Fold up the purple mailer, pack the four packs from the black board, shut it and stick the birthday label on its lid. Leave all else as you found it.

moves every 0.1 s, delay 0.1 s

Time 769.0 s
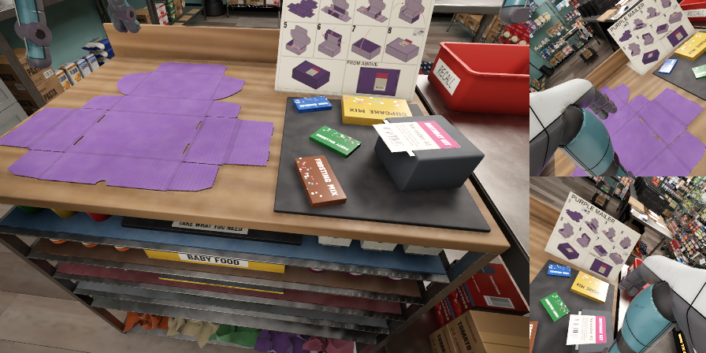C545 R560512330500600500534500594119t521486652i530630654m506630655e643494245 L443527341500600499466499406119t521514652i530370654m506370654e341533289 E520545

hold
R500498500e499501503 L500498500
R500492499e500504507 L500493499e502498503
R499485499e499503510 L500486499e503495505
R499480500e498498510 L500481500e505491507
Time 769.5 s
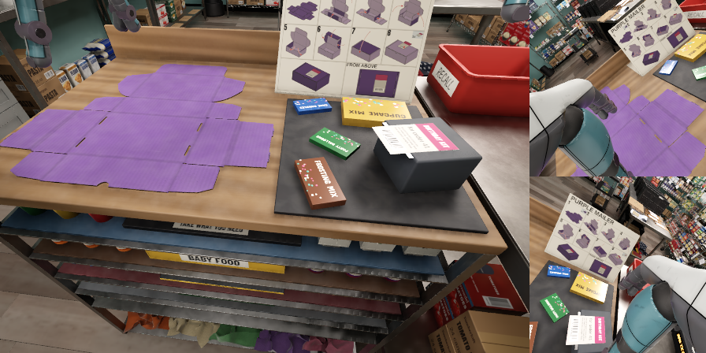C545 R560511330500600500534500594119t521486652i530630654m506630655e643497248 L443527342500600499466499406119t521514652i530370654m506370654e342534291 E520545

R500476500500500500500e497493509 L499475500e506489509
R500472499e496488507 L500473499500500500500e507487510
R500476499e497487505 L500475499e506486507
R500478500e497485503 L500477500e505486506
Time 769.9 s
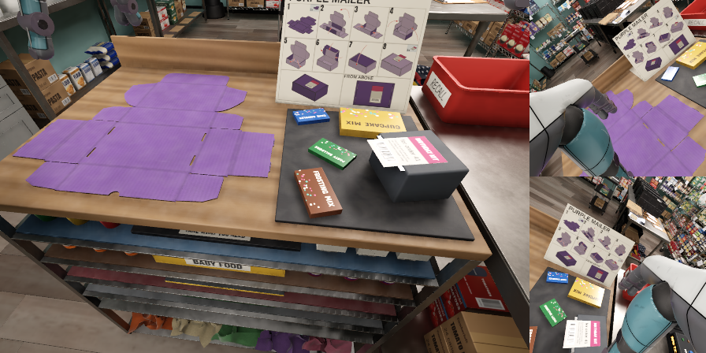C545 R561509332500600500534500594119t521486652i530630654m506630655e642502254 L444525344501600499466500406119t521514652i530370654m506370654e345538297 E520545

R500479501e497484502 L500479501e504485504
R500479500e497484502 L500480500500500500500e504485504
R500480500e498485502 L500479500e504485504
R500478500e498484501 L500478500e504484504
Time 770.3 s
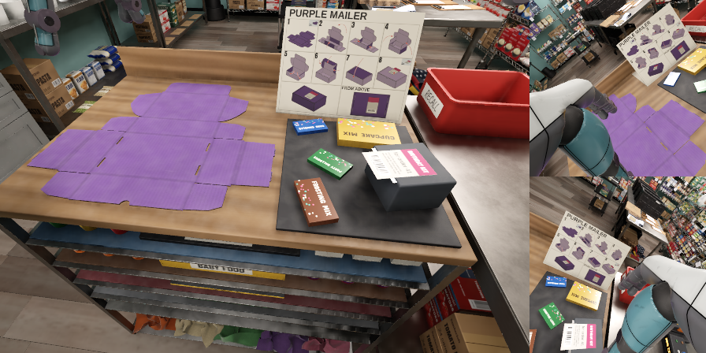C545 R561510334500600500534500594119t521486652i530630654m506630655e642505257 L445525346501600500466500406119t521514652i530370654m506370654e348541301 E520545

R500479500e498484501 L500479500e504484503
R500479500e498484501 L500479500e504484503
R500479501e498483501 L500479500e504483503
R500481501e498483500 L501481501e503482501
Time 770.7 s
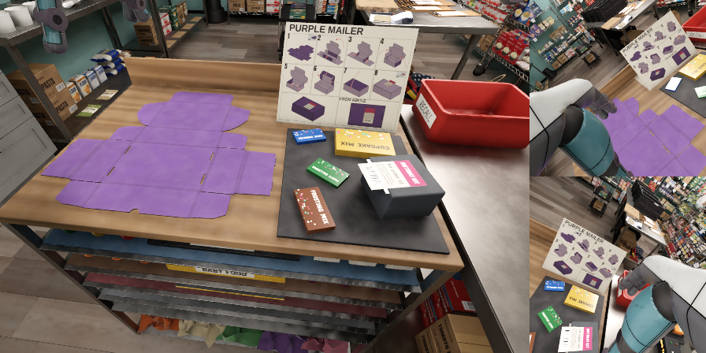C545 R562510337500600500534500594119t521486652i530630654m506630655e642508259 L445526348501600500466500406119t521514652i530370654m506370654e350544304 E520545

R500485501e499486499 L501485501e500482497
R500492501e499493501 L500491501e501490499
R500499501e499500502 L500498500
Re500504502 L500502501499500500500
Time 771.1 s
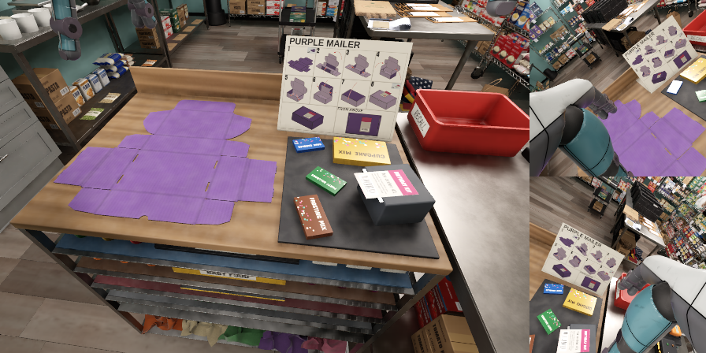C545 R563513339500600500534500594119t521486652i530630654m506630655e642511262 L446529351500600499466500406119t521514652i530370654m506370654e351546306 E520545

L500499501
hold
hold
hold
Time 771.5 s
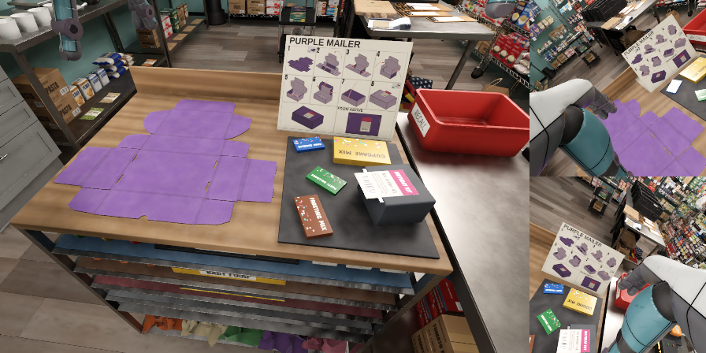C545 R563513339500600500534500594119t521486652i530630654m506630655e642511262 L446529351500600499466499406119t521514652i530370654m506370654e351546306 E520545

B497503501
B493507503
B488511506
B483516509
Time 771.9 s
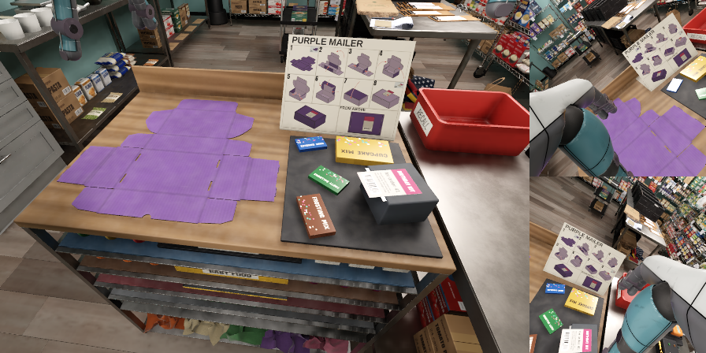C545 R563513339499600500534500594119t521486652i530630654m506630655e641511261 L446529351500600499466499406119t521514652i530370654m506370654e350546306 E520545

B478520510
B474524512
B471527514
B468529515
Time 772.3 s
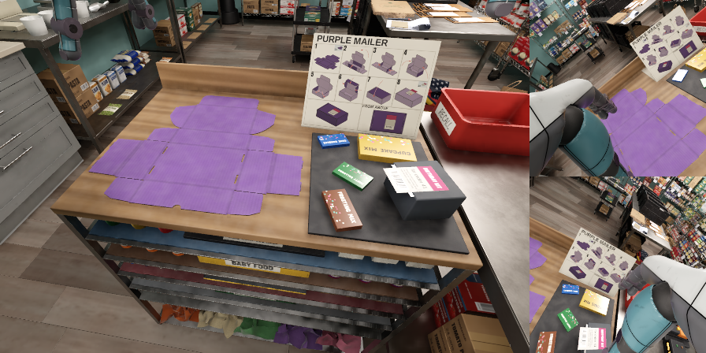C545 R563513339500600500534500594119t521486652i530630654m506630655e642511262 L446528351500600499466499406119t521514652i530370654m506370654e351546306 E520545

B465532516
B462534518
B460536519
B460536519
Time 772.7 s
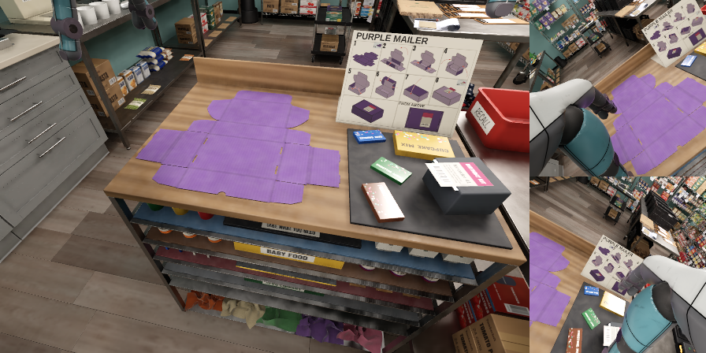C545 R563513339500600500534500594119t521486652i530630654m506630655e642511262 L446528351500600499466499406119t521514652i530370654m506370654e351546306 E520545

B459537519
B459537519
B460536518
B462535518
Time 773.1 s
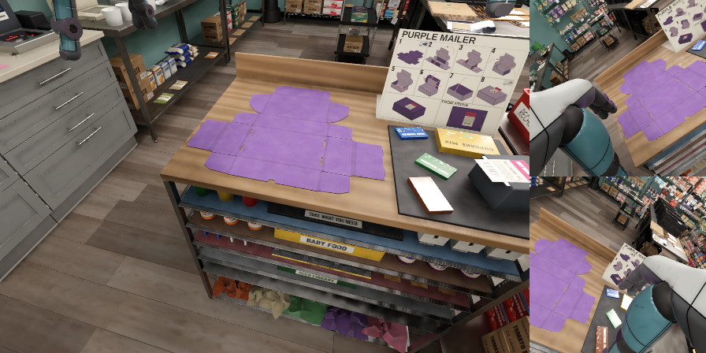C545 R563513339500600500534500594119t521486652i530630654m506630655e642511262 L446528351501600499466499406119t521514652i530370654m506370654e351546306 E520545

B464533517
B466531516
B469528515
B472525513
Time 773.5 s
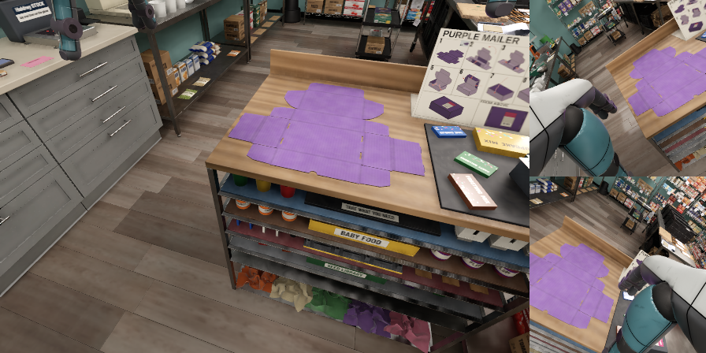C545 R563513339500600500534500594119t521486652i530630654m506630655e642511262 L446528351501600499466499406119t521514652i530370654m506370654e352546306 E520545

B476522511
B481518509
B485514508
B490510505
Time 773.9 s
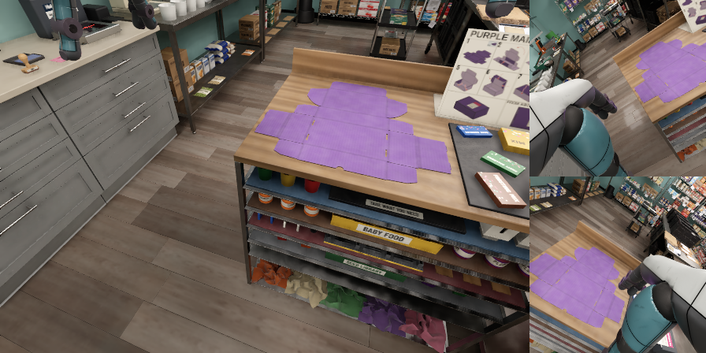C545 R563513339500600500534500594119t521486652i530630654m506630655e643511262 L446528351501600499466499406119t521514652i530370654m506370654e352546306 E520545

B495505502
hold
hold
hold
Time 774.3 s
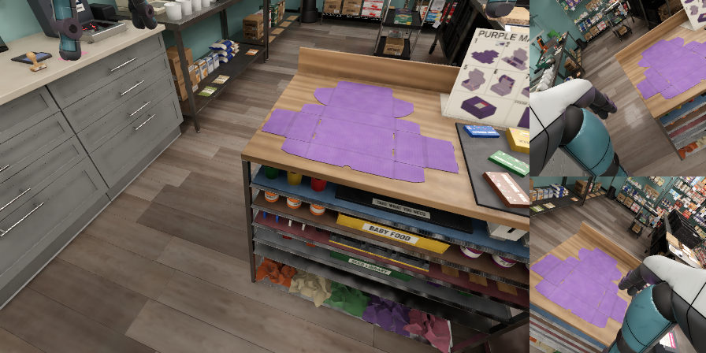C545 R563513339500600500534500594119t521486652i530630654m506630655e642511262 L446528351501600499466499406119t521514652i530370654m506370654e351546306 E520545

hold
hold
E498499
E482488
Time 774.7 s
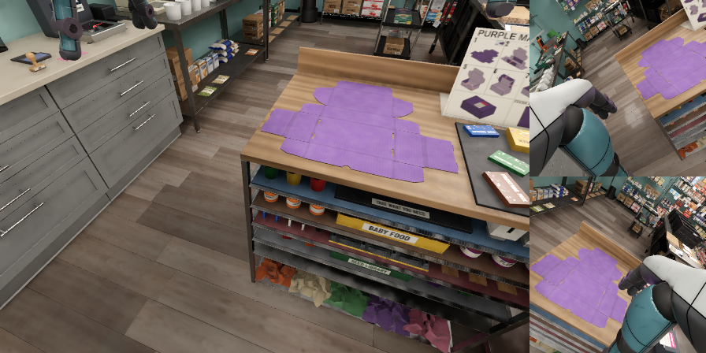C545 R563513339500600500534500594119t521486652i530630654m506630655e642511262 L446528351501600499466499406119t521514652i530370654m506370654e351546306 E520545

E455470
E431454
E425451
E443462
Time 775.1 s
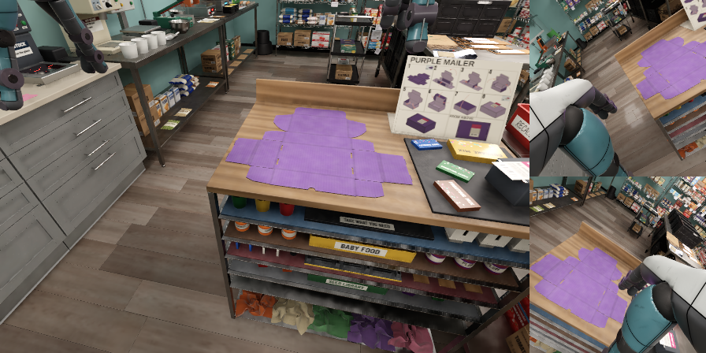C536 R536516349500600500511500599119t521486652i530630654m506630655e630515292 L420532333501600499489499401119t521514652i530370654m506370654e337550268 E506536

hold
hold
hold
hold
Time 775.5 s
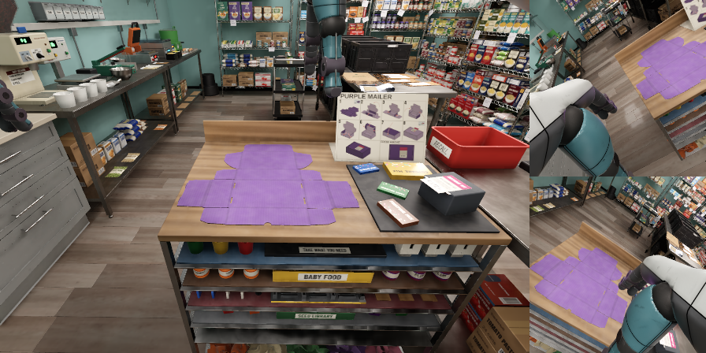C532 R522518352500600500500500600119t521486652i530630654m506630655e623516306 L408533323501600499500499400119t521514652i530370654m506370654e334551249 E500531

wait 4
R498502500499500502500
R495504499497500504500e502504500
R492506498496500507500e503504499
R489508496495501510500e505503497
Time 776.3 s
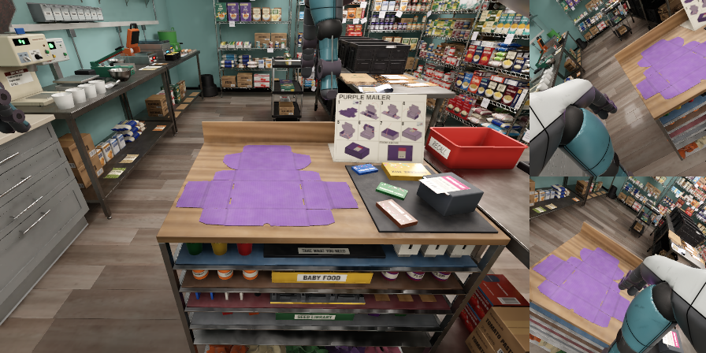C532 R521519351496600497500503600119t521486652i530630654m506630655e623517306 L408533323501600499500499400119t521514652i530370654m506370654e334551249 E500531

R486509494492502513500e506505497
R483510493490502515500e506509498
R480509492488503518500e507512498
R478508490486504521500e510511495
